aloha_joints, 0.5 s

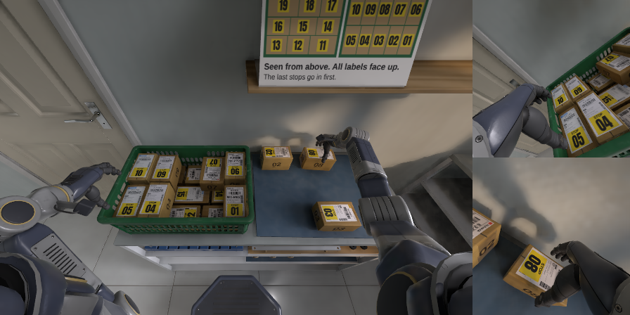R joints 34 56 -38 32 40 -47 -14, 683 -415 107, 1 1 -100, 100 -8 1, 91, tips 15 -6 124, 21 100 125, 4 100 125, -13 100 121, -28 98 106. L joints 84 15 -33 125 44 -94 -27, 382 381 277, 25 -1 -97, -97 -1 -25, 90, tips 15 6 125, 21 -99 125, 4 -99 125, -13 -99 121, -28 -100 105. Torso joints 651. Base. Head 0 50. Camera 110 0 748, 64 0 -77, 0 -100 0
[1.464, 0.259, -0.580, 2.182, 0.772, -1.636, -0.474, 0.94, 0.015, 0.006, 0.125, 0.021, -0.099, 0.125, 0.004, -0.099, 0.125, -0.013, -0.099, 0.121, -0.028, -0.100, 0.105, 0.598, 0.985, -0.667, 0.566, 0.703, -0.816, -0.246, 0.95, 0.015, -0.006, 0.124, 0.021, 0.100, 0.125, 0.004, 0.100, 0.125, -0.013, 0.100, 0.121, -0.028, 0.098, 0.106, 0.651, 0.000, 0.000, 0.000, 0.000, 0.871]

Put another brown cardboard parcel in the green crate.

[1.464, 0.259, -0.580, 2.182, 0.772, -1.636, -0.474, 0.94, 0.015, 0.006, 0.125, 0.021, -0.100, 0.126, 0.004, -0.099, 0.125, -0.012, -0.100, 0.121, -0.028, -0.100, 0.105, 0.586, 0.980, -0.661, 0.532, 0.711, -0.784, -0.262, 0.85, 0.015, -0.001, 0.124, 0.021, 0.094, 0.125, 0.004, 0.095, 0.125, -0.013, 0.095, 0.121, -0.028, 0.093, 0.108, 0.651, 0.000, 0.000, 0.000, 0.000, 0.871]
